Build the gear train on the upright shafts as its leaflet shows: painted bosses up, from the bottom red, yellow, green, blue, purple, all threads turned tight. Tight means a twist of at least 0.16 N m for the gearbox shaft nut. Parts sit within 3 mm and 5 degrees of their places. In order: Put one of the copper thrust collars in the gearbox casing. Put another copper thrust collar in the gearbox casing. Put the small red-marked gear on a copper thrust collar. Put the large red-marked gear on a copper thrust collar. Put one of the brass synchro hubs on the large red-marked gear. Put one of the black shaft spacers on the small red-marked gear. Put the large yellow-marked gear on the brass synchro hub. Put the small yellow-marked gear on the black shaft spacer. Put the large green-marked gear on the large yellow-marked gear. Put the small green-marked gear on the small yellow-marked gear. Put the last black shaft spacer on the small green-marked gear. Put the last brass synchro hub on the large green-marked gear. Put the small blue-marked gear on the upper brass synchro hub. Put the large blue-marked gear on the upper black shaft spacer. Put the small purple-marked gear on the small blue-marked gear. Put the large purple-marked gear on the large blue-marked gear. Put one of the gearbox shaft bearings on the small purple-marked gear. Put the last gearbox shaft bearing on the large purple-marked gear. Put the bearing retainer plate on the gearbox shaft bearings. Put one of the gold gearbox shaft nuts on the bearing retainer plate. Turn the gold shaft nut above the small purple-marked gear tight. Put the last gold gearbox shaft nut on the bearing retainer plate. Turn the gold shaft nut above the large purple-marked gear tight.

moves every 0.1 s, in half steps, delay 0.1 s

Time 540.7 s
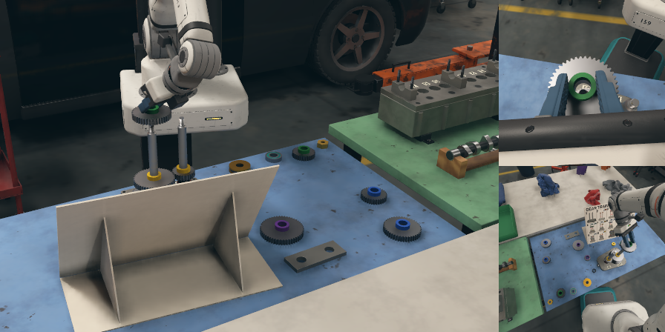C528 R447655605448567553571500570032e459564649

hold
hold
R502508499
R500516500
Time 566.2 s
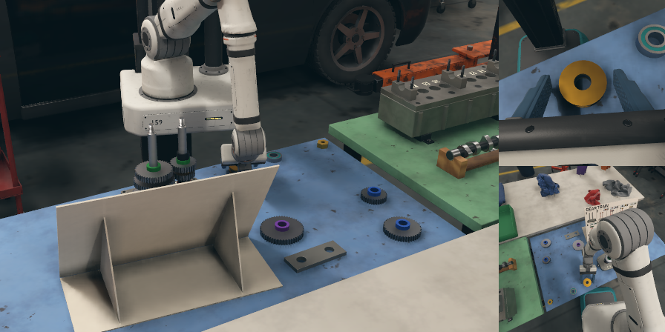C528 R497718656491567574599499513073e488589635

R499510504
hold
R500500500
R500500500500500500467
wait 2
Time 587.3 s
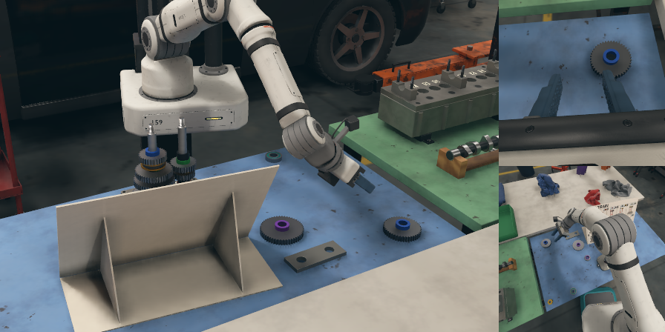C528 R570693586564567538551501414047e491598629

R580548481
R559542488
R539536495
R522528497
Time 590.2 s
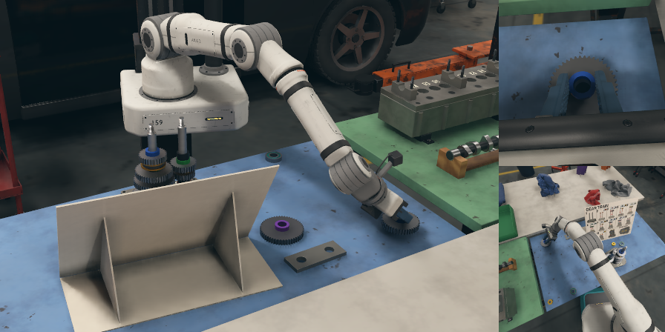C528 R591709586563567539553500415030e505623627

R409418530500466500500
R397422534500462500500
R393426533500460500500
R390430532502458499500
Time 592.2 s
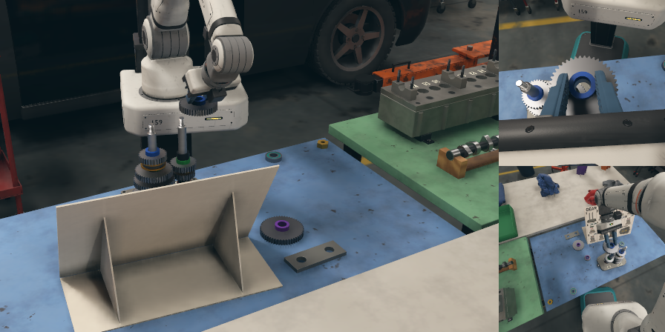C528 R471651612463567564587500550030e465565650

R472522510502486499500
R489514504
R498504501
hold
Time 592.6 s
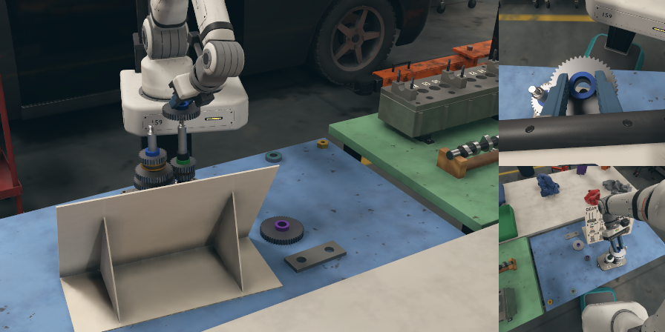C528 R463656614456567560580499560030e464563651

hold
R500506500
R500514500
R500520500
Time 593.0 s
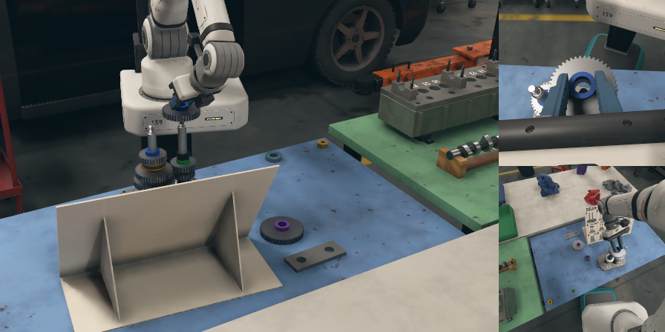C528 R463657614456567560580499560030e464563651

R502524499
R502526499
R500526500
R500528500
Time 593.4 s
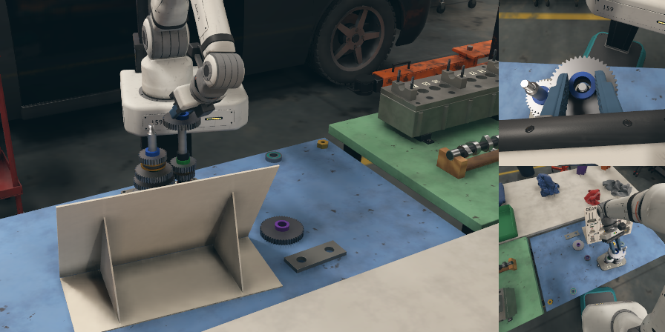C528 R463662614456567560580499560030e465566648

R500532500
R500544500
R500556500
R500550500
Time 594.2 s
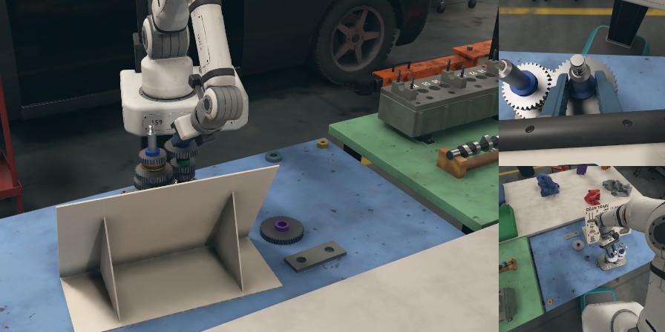C528 R463680614456567560580499560030e468573640

hold
hold
R500498500
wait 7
R500500500500500500511
hold
hold
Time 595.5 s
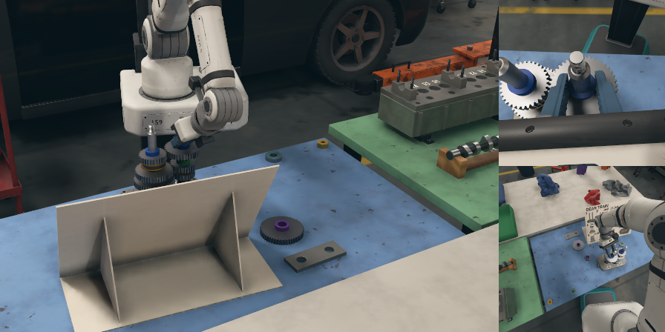C528 R463681614456567560580499560030e468573639

hold
hold
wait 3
R509490488
R523482475
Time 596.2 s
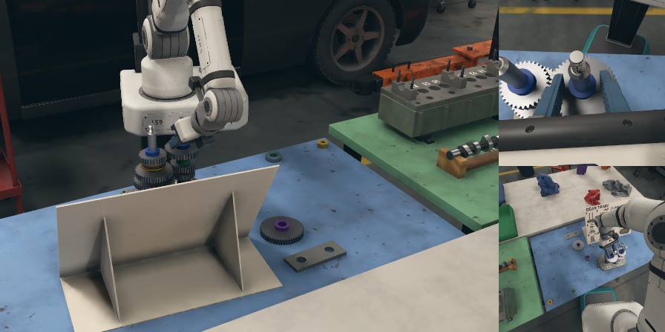C528 R463681614456567560580499560041e468574639

R549484464500498500500
R575494459500498500507
R595518463
R605544472
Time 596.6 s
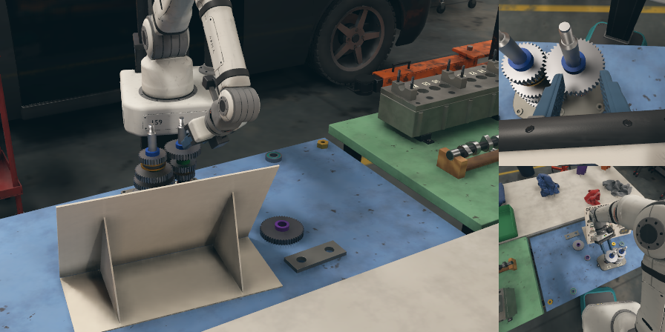C528 R473678607456567559580499560044e473577637

R602568483
R593582493
R573584502
R552578509
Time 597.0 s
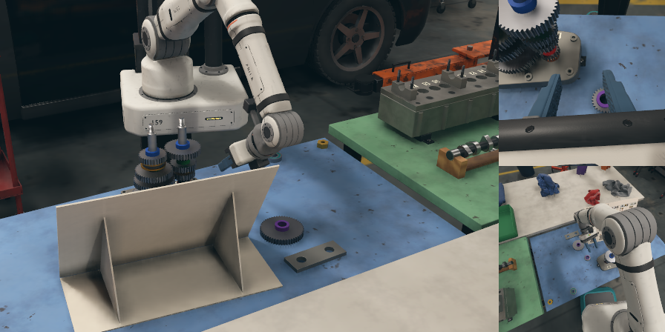C528 R495691603455567559580499561048e487593631

R527562512
R510542511
R500522506
hold
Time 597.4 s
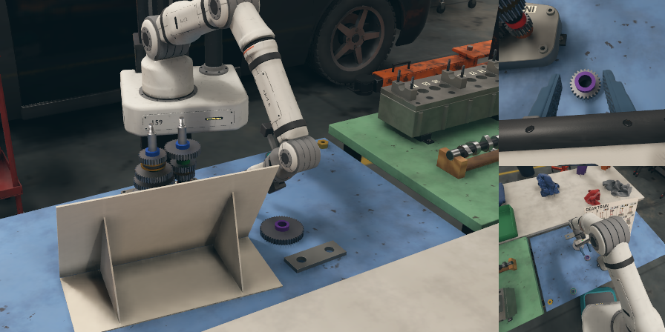C528 R503705605455567559580499561048e493602628

hold
hold
R494518508498498501500
R491538516
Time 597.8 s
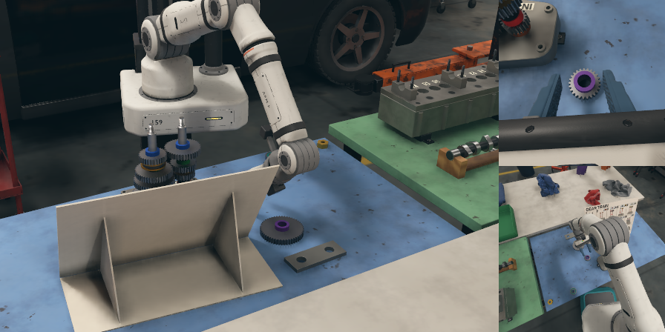C528 R502706605455567559580499561048e493602628

R491542518
R493536515
R493526511
R494518508
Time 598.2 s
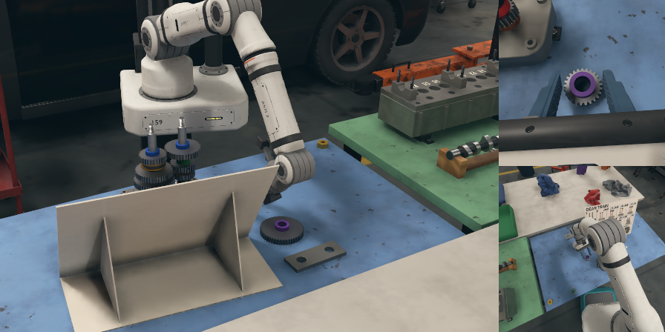C528 R500714609455567559579500561048e494605627

R495510504
hold
hold
R500498500500500500468
hold
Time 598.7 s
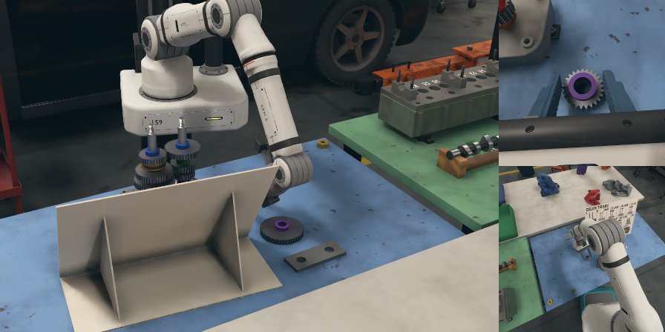C528 R499716609455567559579500561048e494606627

hold
hold
hold
hold
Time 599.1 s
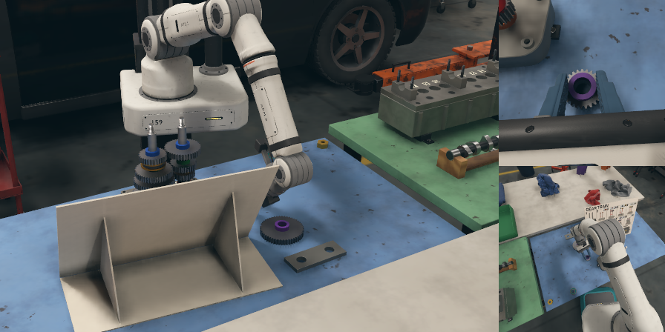C528 R499716609455567559579500561032e494606627

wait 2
R501482497
R500460494
R492432488
R480410479
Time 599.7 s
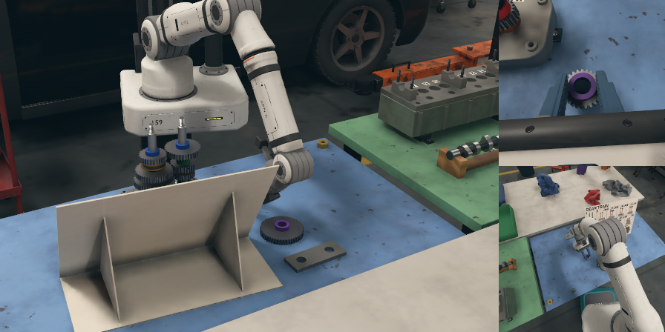C528 R500712609455567558579500561032e493603628

R467394471
R456390471
R448390472
R442392474501502502500
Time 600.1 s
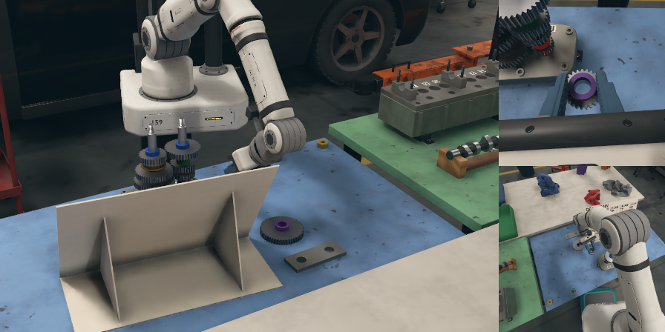C528 R493691603455568558579500561032e485591631

R437394477
R431398484
R423404491
R415412498
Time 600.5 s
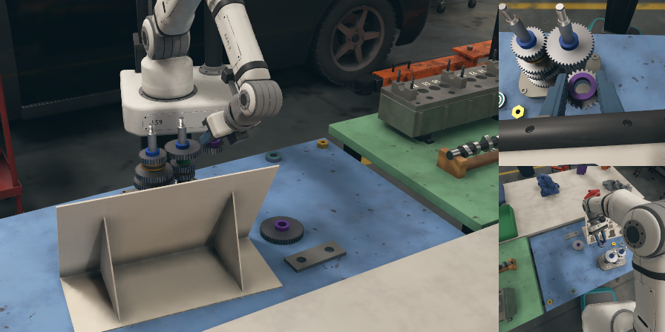C528 R481670598455567559580500560032e475579636

R404428510
R399446520
R409476530
R425504533
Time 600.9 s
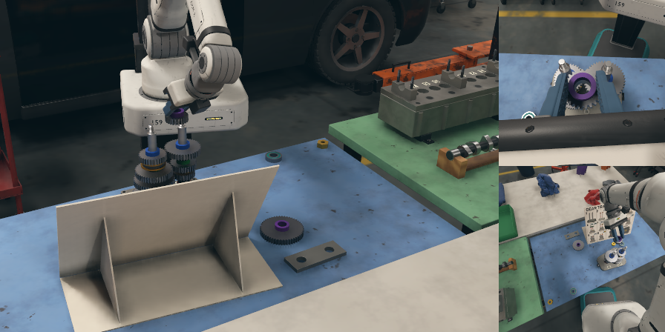C528 R459652599455567559580500560032e463568644

R450522526
R474526516
R490516508
hold
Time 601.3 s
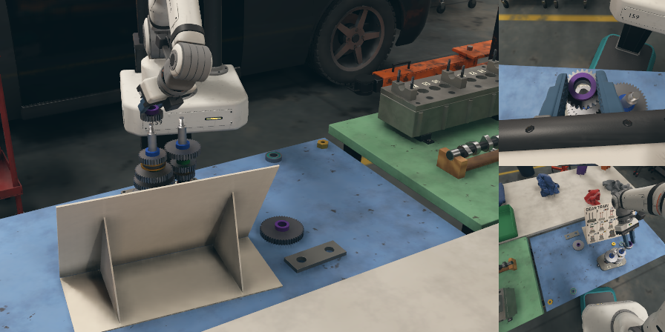C528 R447655605455567559580500560032e457565647

hold
R500500500
R500502500
R500508500
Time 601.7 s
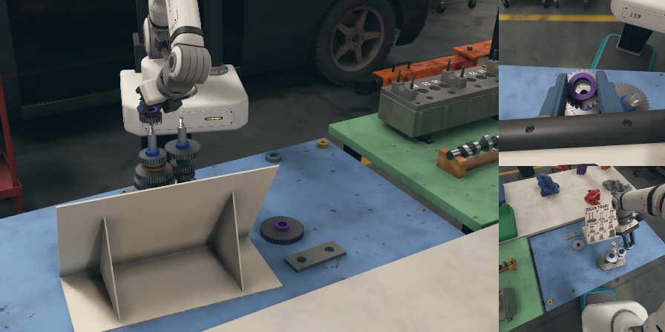C528 R446656605455567559580500560032e457565647

R500516500
R500524500
R500528500
R500530500
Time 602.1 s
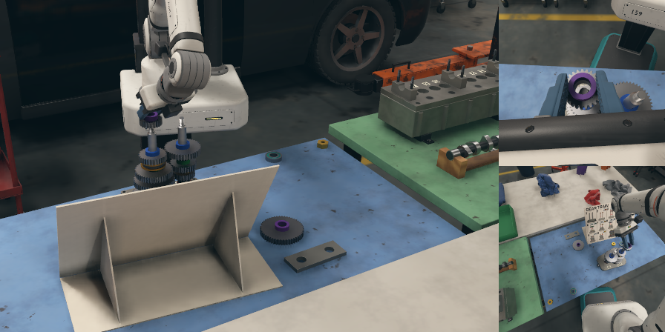C528 R446659605455567559580500560032e458566645

R500530500
R500532500
R500536500
R500538500
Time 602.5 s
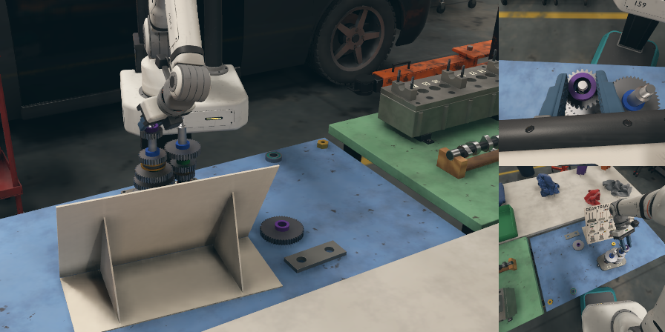C528 R446666605455567559580500560032e458569642

R500536500
R500526500
R500516500
R500508500
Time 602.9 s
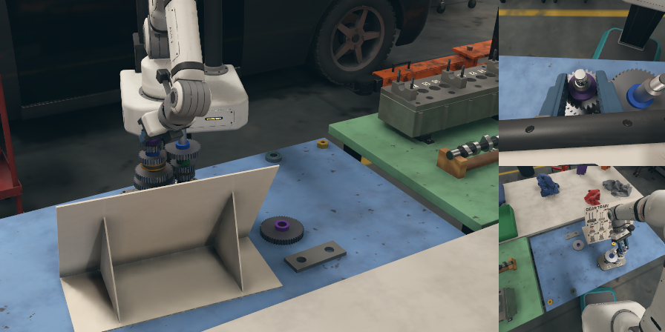C528 R446673605455567559580500560032e459572638

hold
hold
R500498500
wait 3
R500500500500500500510
hold
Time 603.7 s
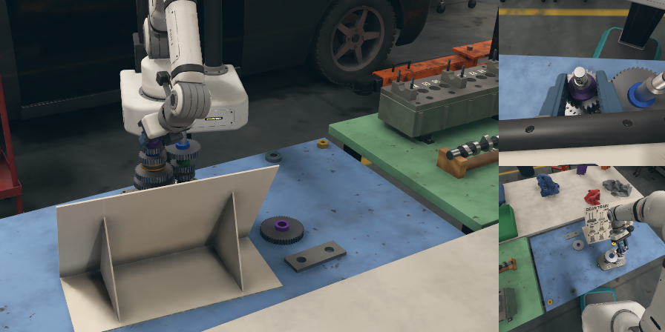C528 R446675605455567559580500560032e459573638

hold
hold
hold
hold
R509490488
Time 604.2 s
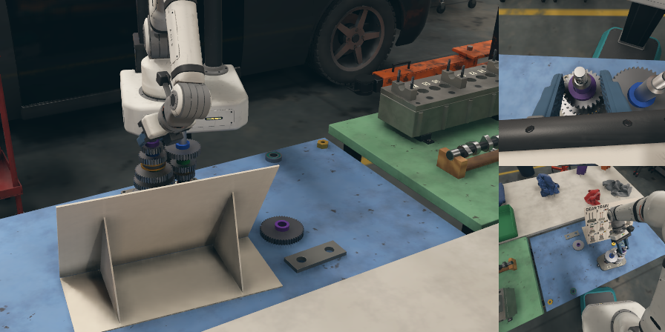C528 R446675605455567559580500560042e459573638

R522480478
R549482464499500498500
R574490457497500497506
R599506461494498496500
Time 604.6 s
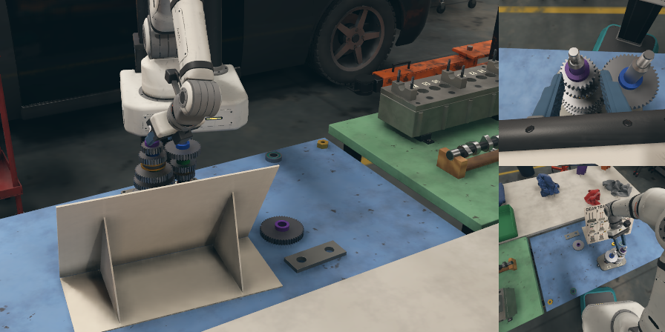C528 R454672599456568558580500560042e461574637

R612520469492498494500
R619528476491500493500
R620532479490500491500
R621534481488500491500
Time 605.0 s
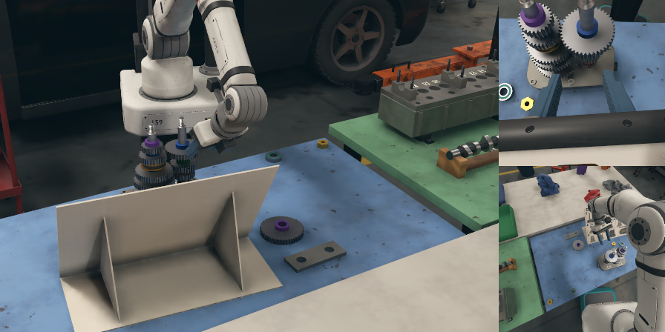C528 R479676592458573554579500561048e473581634

R619536478488502491500
R617542470488502491500
R610550464488500491500
R604560457488500491500
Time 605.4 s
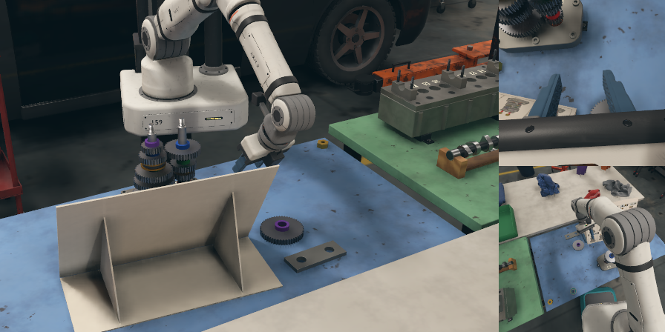C528 R504684587463580548579501561048e485591631

R592568455491500493500
R572572462494500494500
R548568475494500496500
R524554490496500495500
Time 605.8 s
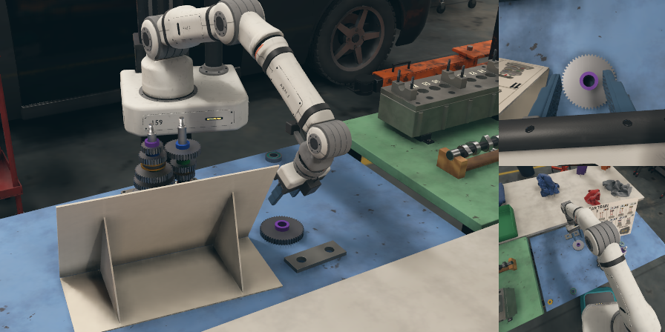C528 R523699579466584543579500561048e496610626

R506540500497500497500
R499522503
hold
hold
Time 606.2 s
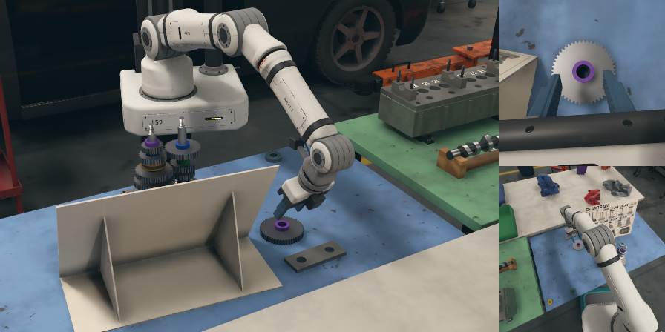C528 R525706578467585542579500561048e498616624

hold
hold
R494520508
R489538517
R489542517
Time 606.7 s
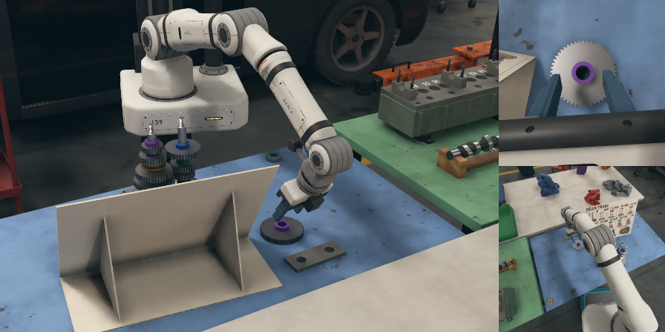C528 R524709580467585542579500561048e498616624

R490536514
R491528512
R494518508
R497508503
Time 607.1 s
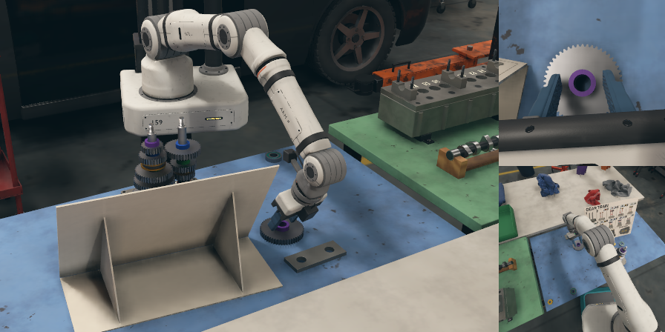C528 R522716582467585542579500561048e498617624

hold
R500500500
R500500500500500500468
hold
hold
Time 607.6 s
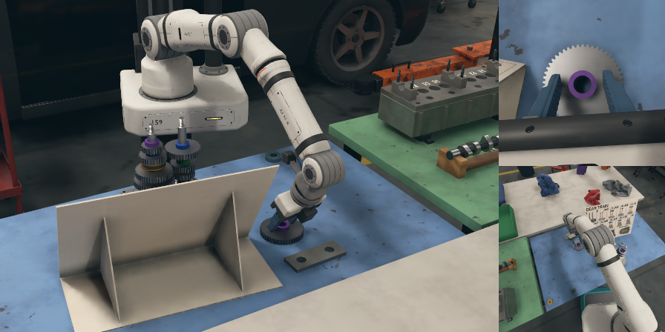C528 R521717583467585542579500561048e498617624

hold
hold
hold
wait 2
R502482499
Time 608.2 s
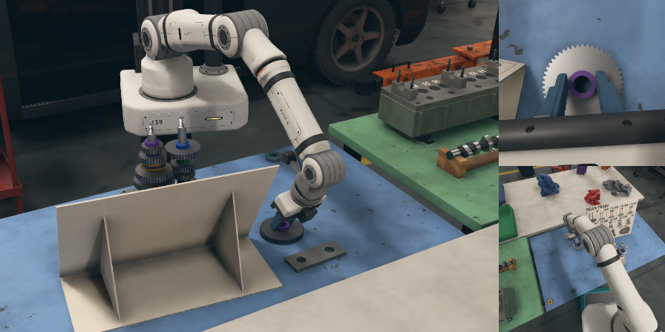C528 R521717583467585542579500561033e498617624

R500462500
R491434505
R480412515500498500500
R465400527
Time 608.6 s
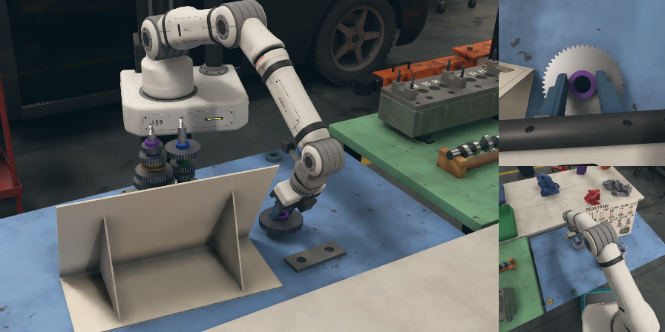C528 R520708583467585542579500561033e496612626

R454398537
R447398542502498499500
R442398541
R440400540
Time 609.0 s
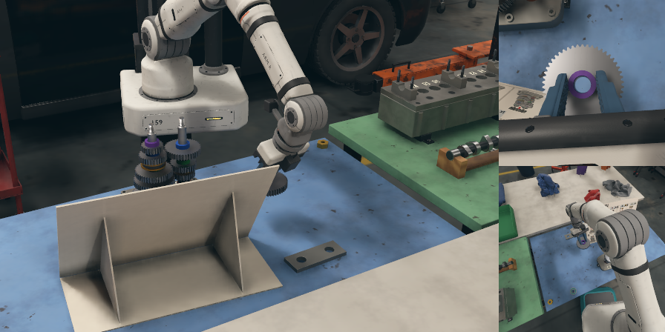C528 R510687591467585541578500563033e489590634

R437400539
R434402536
R431406533501498502500
R425412535
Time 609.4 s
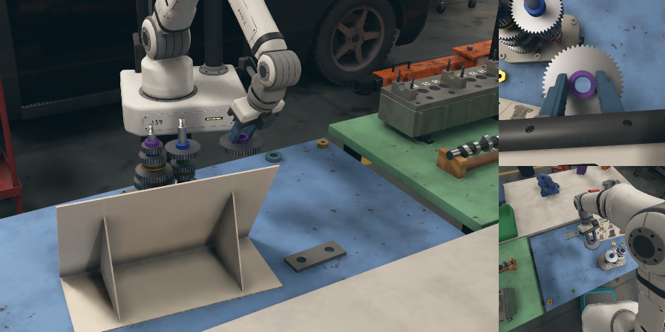C528 R496667599467585541578500563033e478572645

R418420537501496502500
R408438539500492500500
R404458540500490500500
R414484538501490502500
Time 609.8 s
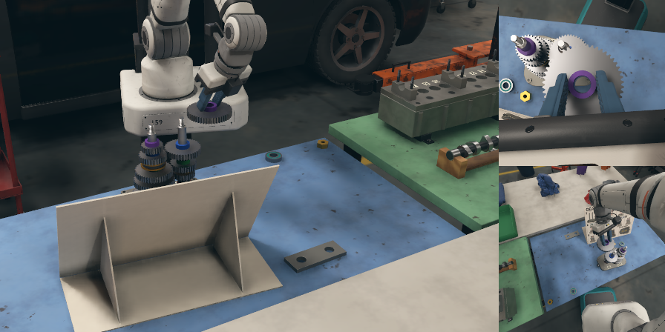C528 R477653607465585539575500566033e466560658

R431504533501492502500
R455518522503494501500
R475520513
R491512505500498500500
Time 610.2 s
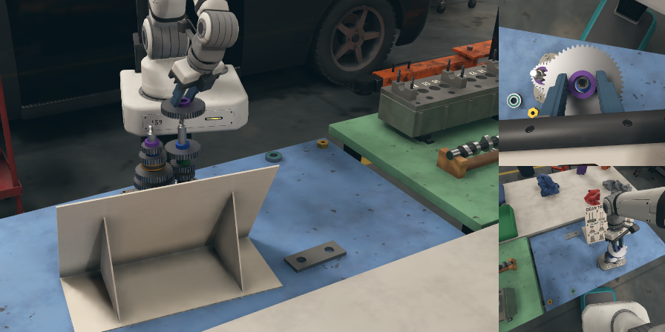C528 R463655613463585538571500570033e460555665

hold
hold
hold
R502504499
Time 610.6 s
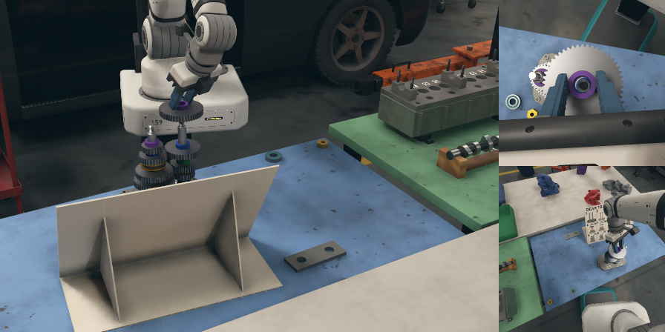C528 R463656614463585537571500570033e459555665

R502514499
R500520500
R500524500
R500526500
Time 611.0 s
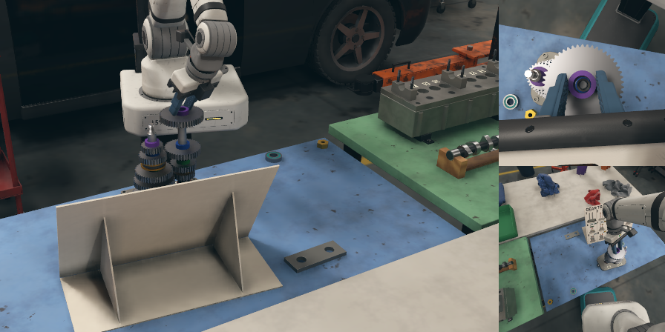C528 R463661614463585538571500570033e460556663

R502526499
R500530500
R500534500
R500534500
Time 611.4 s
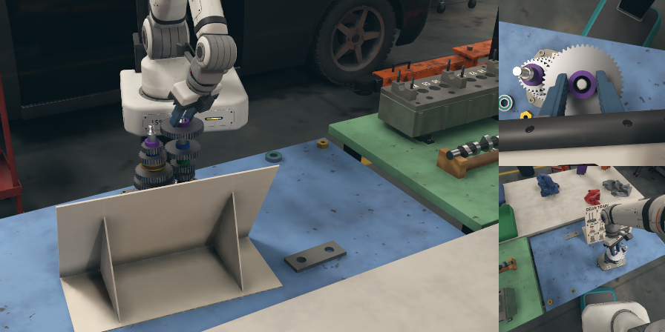C528 R463668614463585537571500570033e461558660

R500530500
R502522499
R502514499
hold
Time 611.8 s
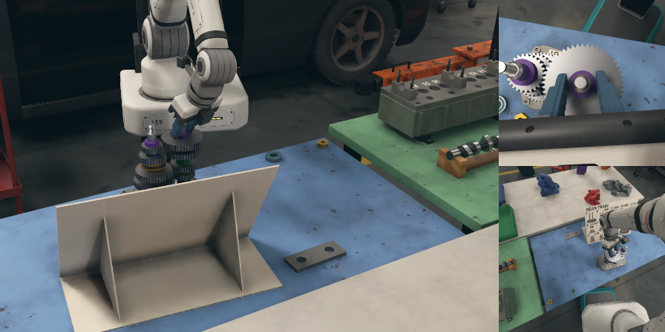C528 R463675614463585538571500570033e463560655

R500498500
hold
hold
R500496500
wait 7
R500500500500500500510
R500500500500500500509
hold
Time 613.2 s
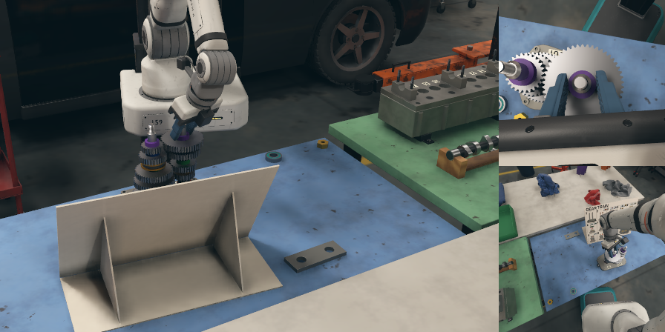C528 R463676614463585537571500570033e463561655

hold
hold
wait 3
R510490492
R522480484
